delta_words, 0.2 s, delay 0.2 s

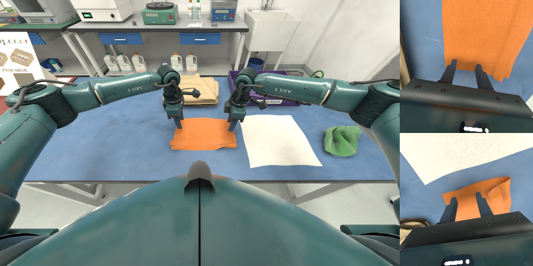R 134 433 392, -6 100 1, -6 0 -100, 43. L -87 432 407, 7 100 0, -7 0 -100, 43. Base. Head 0 52. Camera 468, 0 78 62, 100 0 0

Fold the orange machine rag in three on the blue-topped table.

R left 1 down 7 near 28 tipaway 0 open 7 L left 2 down 7 near 29 tipaway 0 open 7 E499500
